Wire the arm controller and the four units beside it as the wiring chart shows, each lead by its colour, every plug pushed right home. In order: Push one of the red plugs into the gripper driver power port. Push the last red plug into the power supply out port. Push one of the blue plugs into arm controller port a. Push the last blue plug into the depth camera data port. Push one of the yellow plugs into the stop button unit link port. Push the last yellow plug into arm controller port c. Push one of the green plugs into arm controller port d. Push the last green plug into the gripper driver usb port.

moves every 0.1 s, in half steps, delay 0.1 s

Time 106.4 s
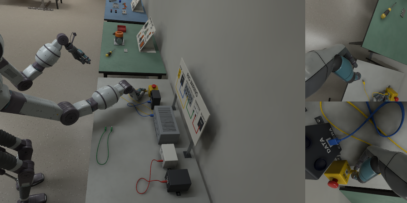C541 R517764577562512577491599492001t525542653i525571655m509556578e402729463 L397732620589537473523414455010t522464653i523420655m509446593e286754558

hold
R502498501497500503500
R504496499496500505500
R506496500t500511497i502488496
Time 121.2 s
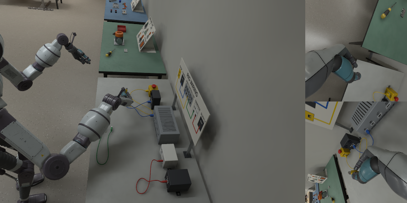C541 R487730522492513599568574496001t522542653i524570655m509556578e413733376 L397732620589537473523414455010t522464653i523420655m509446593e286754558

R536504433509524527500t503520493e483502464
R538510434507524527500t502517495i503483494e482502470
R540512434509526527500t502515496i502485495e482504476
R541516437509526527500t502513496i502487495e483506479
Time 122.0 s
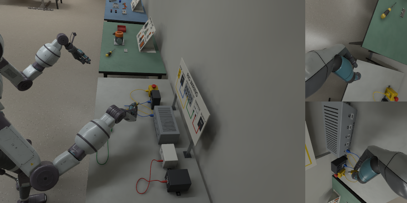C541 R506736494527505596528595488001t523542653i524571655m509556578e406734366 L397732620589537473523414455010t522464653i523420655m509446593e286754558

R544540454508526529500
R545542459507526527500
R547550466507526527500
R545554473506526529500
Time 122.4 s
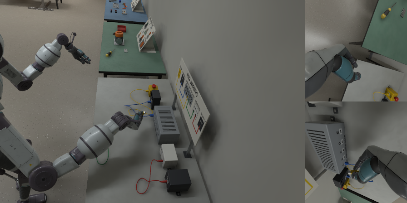C541 R516746484544506590505599491000t524542653i526570655m509556578e404737368 L397732620589537473523414455010t522464653i523420655m509446593e286754558

R545556482506526529500
R545556488507526527500
R537552496506522523500
R527540499503518518500e502512542
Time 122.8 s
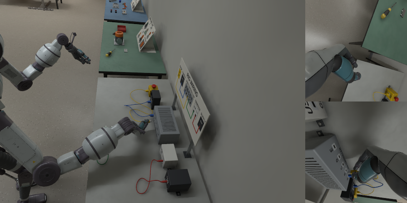C541 R526758481557511581484599497000t524542653i526570655m509556578e405739377 L397732620589537473523414455010t522464653i523420655m509446593e286754558

R516524501503512511500e497516539
R508512502500506506500e494514529
Rt502517495i501483494
R502498501500502500500t502511497i500489496
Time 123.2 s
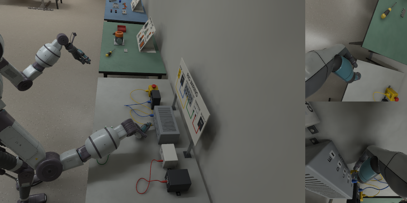C541 R528762481561514578478598499001t524542653i526570655m509556578e405742383 L397732620589537473523414455010t522464653i523420655m509446593e286754558

Rt502508498i500492498
Ri501492497
hold
hold
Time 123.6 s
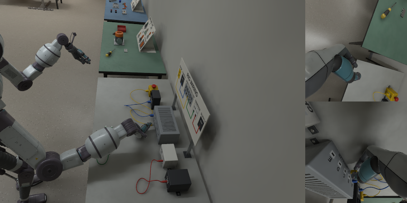C541 R528762481561514578478598500001t525542653i524571655m509556578e405742383 L397732620589537473523414455010t522464653i523420655m509446593e286754558

R509510498499498496500
R519518499500498492500
R515516500
R506506500501500498500t500510497i501490497
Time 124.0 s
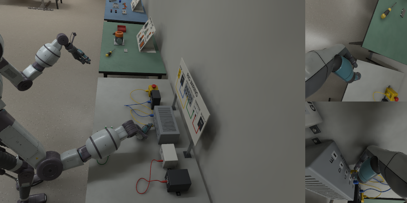C541 R531764481561512578482598500001t525542653i524571655m509556578e405742384 L397732620589537473523414455010t522464653i523420655m509446593e286754558

Rt501512496i502488496
R500500500t500509498i501491498
hold
hold
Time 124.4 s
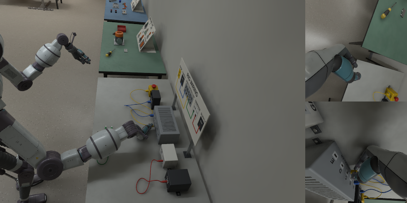C541 R531764481561512578482598499001t524542653i524571655m509556578e405742384 L397732620589537473523414455010t522464653i523420655m509446593e286754558

R502502501502498494500t500509497
R502502501503498488500
R504502499t500510497i501490497
R508506500501500496500t501512496i502488495
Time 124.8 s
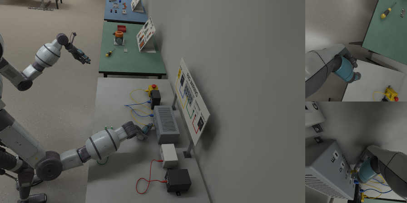C541 R532764481561508579486599500001t524542653i524571655m509556578e404742384 L397732620589537473523414455010t522464653i523420655m509446593e286754558

R512506501t501514496i503485495
R510506503t501516495i503484494
R506506502t501518494i503482493
Rt501520493i503480492
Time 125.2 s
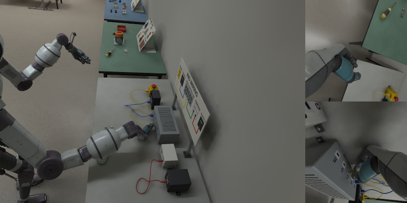C541 R533764481561509579486599499000t524542653i524571655m509556578e405742385 L397732620589537473523414455010t522464653i523420655m509446593e286754558

R504504501
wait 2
R494502500501502502500
R485500500500504508500
Rt502517495i503483494
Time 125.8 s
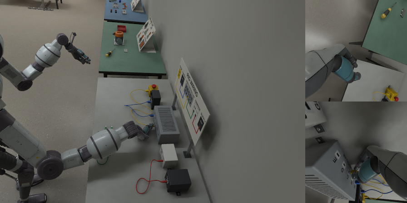C541 R532764481562512578482598499000t523542653i524571655m509556578e405742384 L397732620589537473523414455010t522464653i523420655m509446593e286755558

R498498501t501510497i502489496
R500500500500500500500t500508498i501491497
hold
hold
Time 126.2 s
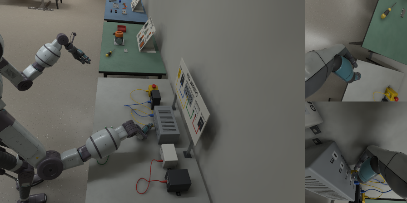C541 R531764481562512577482598499001t524542653i524571655m509556578e405742384 L397732620589537473523414455010t522464653i523420655m509446593e286754558

Rt501509497
hold
R502502501501500496500
R504502501502500494500
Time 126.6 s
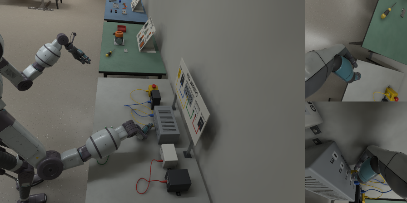C541 R531764481562512578482598499001t524542653i524571655m509556578e404742384 L397732620589537473523414455010t522464653i523420655m509446593e286754558

R506502500
R508502500t501510497
R508502502t501512497i502488496
R508502502t501514496i502486495
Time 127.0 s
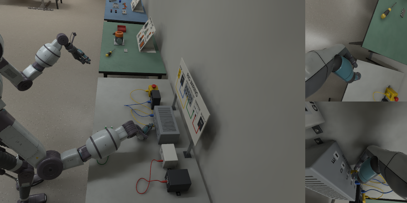C541 R533764481562510578484599500001t524542653i524571655m509556578e405742385 L397732620589537473523414455010t522464653i523420655m509446593e286754558

Rt501516495i503484494
Rt501518494i503482493
Rt502520493i503480492
hold
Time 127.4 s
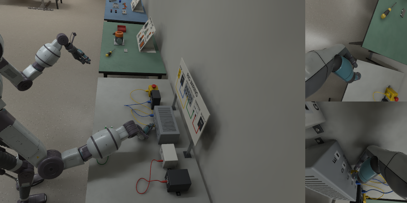C541 R533764481562511577484599500000t523542653i524570655m509556578e405742386 L397732620589537473523414455010t522464653i523420655m509446593e286754558

hold
R506502502t503524491i505476490
R510502503502500499500t503525491i505475490
R512502503i501474489
R516500502504500499500i493474487
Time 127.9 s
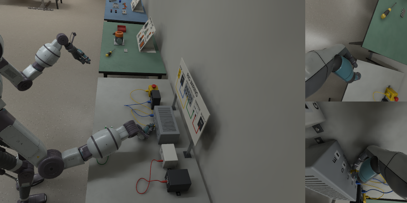C541 R534764481562511577483599500000t523544652i535569655m509556578e406742386 L397732620589537473523414455010t522464653i523420655m509446593e286754558

R515500506t506523492i498474488
R512500508505500497500t510524491i504475489
R512500510
R514500510505500497500
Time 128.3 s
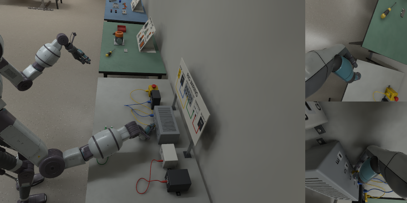C541 R536764481563510577483598502000t520544652i530570655m509556578e406741387 L397732620589537473523414455010t522464653i523420655m509446593e286754558

R518500509t510523491i500474488
R520500510t504523492
R512502508499498496500
R500502506495498494500
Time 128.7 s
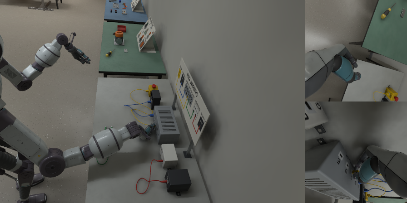C541 R537764481563510577483598502000t517544652i524571655m509556578e407741388 L397732620589537473523414455010t522464653i523420655m509446593e286754558

R496502505
R496502505
R498502506
R502502507
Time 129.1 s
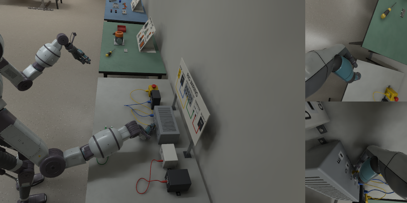C541 R536764481563511577484599500000t517543652i524570655m509556578e407741387 L397732620589537473523414455010t522464653i523420655m509446593e286754558

hold
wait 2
Rt503513496i502487495
Rt500501500i500499500
Rt500499500i500501500
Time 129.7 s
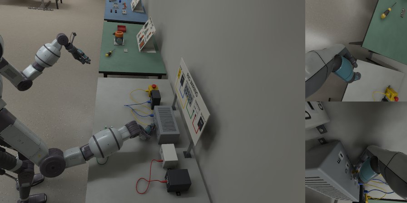C541 R537764481563510577484599500001t517542652i524572655m509556578e407741387 L397732620589537473523414455010t522464653i523420655m509446593e286754558

hold
Rt501499500i500500499
Ri500501500
Rt500495500i499505500m500500501
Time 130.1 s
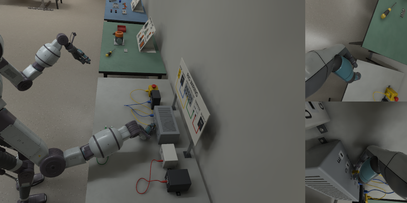C541 R537764481563511577484599499003t517541652i524572655m509556578e407741388 L397732620589537473523414455010t522464653i523420655m509446593e286754558

Rt502495500i499508499m500500502
R501504504502500499500t503497501i499509500m500498509
Rt503500501i499508500m500499506
R494512505i499507500m500499508
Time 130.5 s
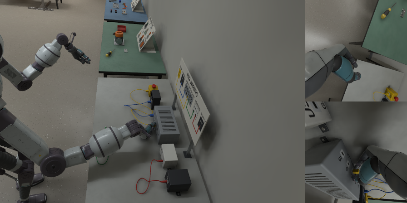C541 R537763481563511577484599499008t520537653i524577654m509554586e408740388 L397732620589537473523414455010t522464653i523420655m509446593e286754558

R486514506m500500506
R483514508t501500500m500500506e486510490
Ri498507500
hold
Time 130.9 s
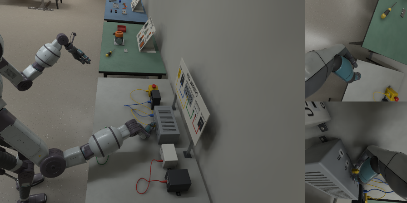C541 R536763482562511577485599498008t521537653i524578654m509554592e408740387 L397732620589537473523414455010t522464653i523420655m509446593e286755558

R491516504
hold
Rt500504500i499504501
Rt500505500i499503501
Rt500505500i499502500
Rt500505500
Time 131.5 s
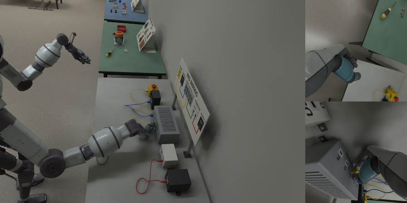C541 R535763482562511577485599498004t521541653i524577655m509554592e407741386 L397732620589537473523414455010t522464653i523420655m509446593e286755558

Rt500504500
Rt500504500
Rt500505500
Rt500503499i500498500
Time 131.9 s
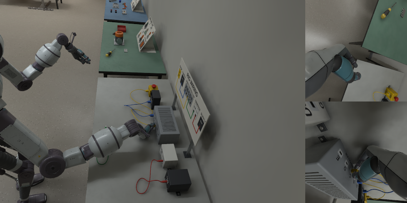C541 R535763482562511577485599498000t521546654i524577655m509554592e407741386 L397732620589537473523414455010t522464653i523420655m509446593e286755558

Rt501510496i501490497m500500497
Rt502517493i503482494m500499496
Rt502521492i503482493m500500496
Rm500500496
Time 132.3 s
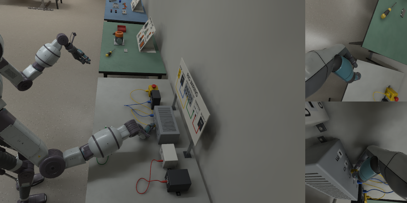C541 R535763482562511577484599499000t522546653i524574654m509554589e407741386 L397732620589537473523414455010t522464653i523420655m509446593e286755558

Rm500500496
Rm500500496
Rm500500496
hold
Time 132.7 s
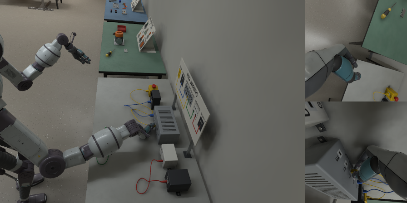C541 R535763482563511577484599499000t522546653i524574654m509554583e407741386 L397732620589537473523414455010t522464653i523420655m509446593e286755558

Rm500500497
hold
Rm500501498
R497508503t503525490i503479491
R501508504506500500500t503526490i503478491m500502498
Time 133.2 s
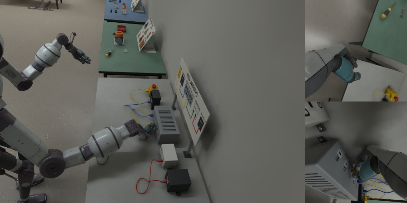C541 R535763482563511577484599499000t521546653i524574654m509555580e407741386 L397732620589537473523414455010t522464653i523420655m509446593e286755558

R505508506
R507508506506500500500i504478491
R510508507506500500500
R512508508507500498500
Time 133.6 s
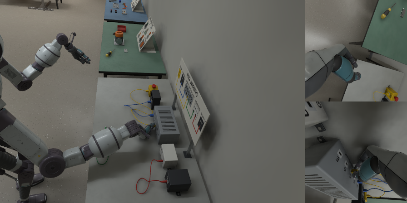C541 R536763482562510577483598501000t520547653i524574654m509556578e407741387 L396732620589537473523414455010t522464653i523420655m509446593e286755558

R516508509
R518508509505500497500
R520508510
hold
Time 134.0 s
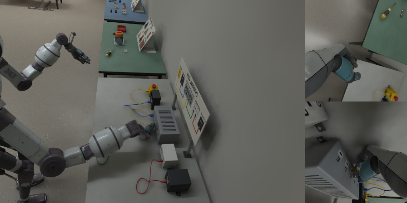C541 R536763482562510577482598502000t520547653i524575654m509556578e408740388 L396732620589537473523414455010t522464653i523420655m509446593e286755558

hold
R517508507
R519508507506500495500
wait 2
R507506504
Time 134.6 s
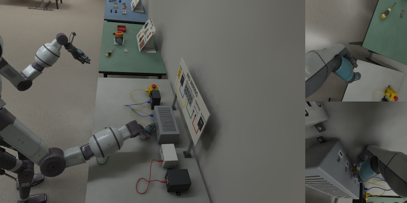C541 R536763482563509577482598503000t520548652i524575654m509556578e408740388 L396732620589537473522414455010t522464653i523420655m509446593e286754558

R499502502
R496502501
hold
R501502502
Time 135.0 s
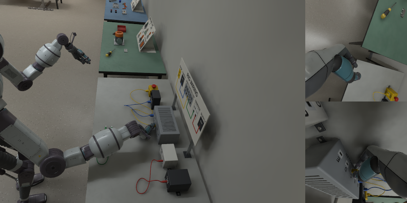C541 R536763482563509577483599503000t521547653i524575654m509556578e407741387 L397732620589537473523414455010t522464653i523420655m509446593e286755558

R507502504
hold
hold
hold
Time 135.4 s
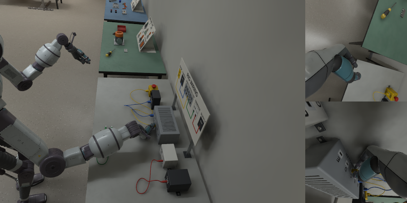C541 R536763482563509577483598503000t520547653i524575654m509556578e407741387 L397732620589537473523414455010t522464653i523420655m509446593e286755558

R506502502t501513496i502488496
Rt501500500i500499500
Rt500499500i500501500
hold
Rt500499500
Rt500499500i500500499
Rt501496500i500504499
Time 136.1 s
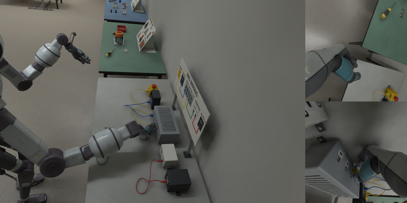C541 R536763482563508577483598503001t520546653i523577655m509556578e407741388 L397732620589537473523414455010t522464653i523420655m509446593e286754558

Rt500496500
R504508501t500497500i499504500
Ri500503500
hold
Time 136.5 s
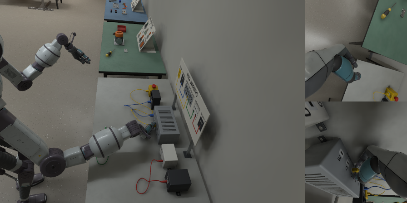C541 R537762482563508577483598503006t520542653i523580654m509556578e407741388 L397732620589537473523414455010t522464653i523420655m509446593e286754558

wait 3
R497508495497498503500t500501500i500502500
R490506485491498508500
R477498471486500513500
R467490461479498515500e503492476
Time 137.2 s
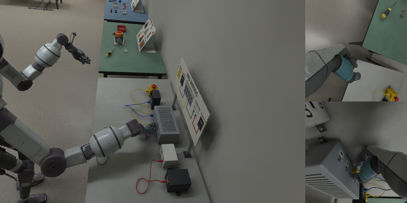C541 R534763479562518576476597496005t521543653i523581654m509556578e409739385 L397732620589537473523414455010t522464653i523420655m509446593e286755558

R473476465480492503500t500499500i500501500m500500502e496498486
R481468478484486489500t500496500i500498500m500499507e494498484
R482464482485482481500t501496500i500497500m500498509
R479458479484478477500m500497507
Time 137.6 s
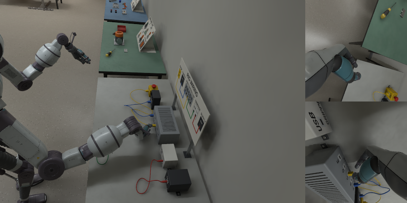C541 R529757473556526579482597481007t521540653i523580654m509555585e408738380 L397732620589537473523414455010t522464653i523420655m509446593e286754558

R475456478482476476500t501498500m500499505
R469458479482476476500m500499504
R464462481482476476500m500500503
R463466483482476476500m499501502
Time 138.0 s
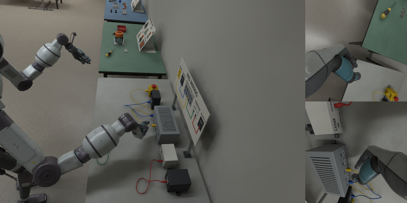C541 R522747469547528584504594467008t521538653i523579654m509553591e406735368 L397732620589537473523414455010t522464653i523420655m509446593e286754558

R461470485482478476500m499501502
R456472485484478477500m500501502e486480440
R454476487484476477500
R452480486482476474500
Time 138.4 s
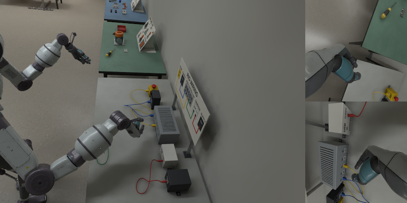C541 R512741466538532587527586457008t522538653i523579654m509554593e404731356 L397732620589537473523414455010t522464653i523420655m509446593e286754558

R449486488482476476500
R449488489484476477500
R448494491484476477500
R446500491482476476500e480474446
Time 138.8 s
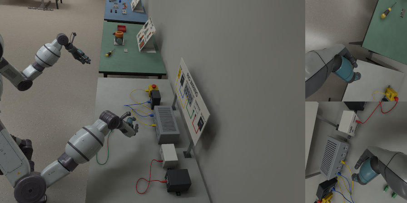C541 R501739463528538588550573453008t522538653i523579654m509554593e399727345 L397732620589537473523414455010t522464653i523420655m509446593e286754558

R448504493482476476500e479472448
R448508493482476476500e478476452
R450514494484478477500e477478456
R449520496484478477500
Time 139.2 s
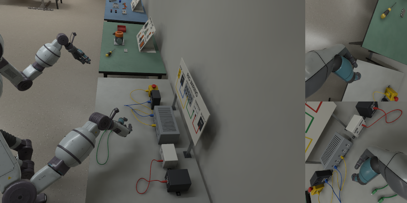C541 R489741462521546586570555454008t522538653i523579654m509554593e394722335 L397732620589537473523414455010t522464653i523420655m509446593e286755558

R451520496484476477500
R454526495482476476500
R456530496482476476500
R457532496484478477500
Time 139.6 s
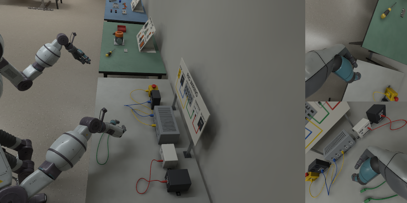C541 R480746461515553583584537461008t522538653i523579654m509554593e390718327 L397732620589537473523414455010t522464653i523420655m509446593e286754558

R461536497484478477500
R463540498482476476500e484486477
R468544497482476476500e487486480
R472544496484478477500e485492485
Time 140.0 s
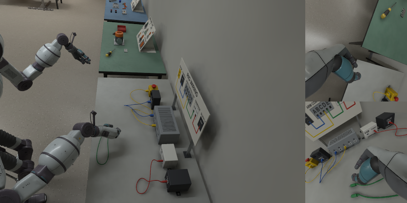C541 R471754460511562578595516473008t522538653i523579654m509554593e386715323 L397732620589537473523414455010t522464653i523420655m509446593e286754558

R478540496487482480500e486498490
R484530498490486485500
R490518499494490492500
R498508499497496495500
